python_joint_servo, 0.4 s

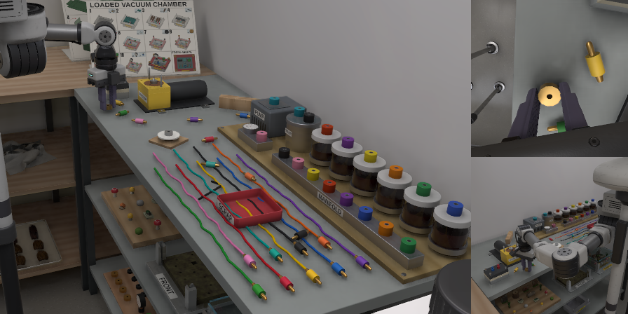R joints -98 87 95 121 95 87 -127, 568 249 21, 0 0 -100, 97 22 0, 26. Torso joints 654. Base. Camera -174 -1436 680, 54 73 -41, 82 -58 5
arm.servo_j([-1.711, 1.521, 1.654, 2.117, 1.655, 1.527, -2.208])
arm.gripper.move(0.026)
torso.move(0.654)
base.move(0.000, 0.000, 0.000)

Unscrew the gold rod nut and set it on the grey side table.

arm.servo_j([-1.709, 1.498, 1.672, 2.112, 1.687, 1.524, -2.203])
arm.gripper.move(0.000)
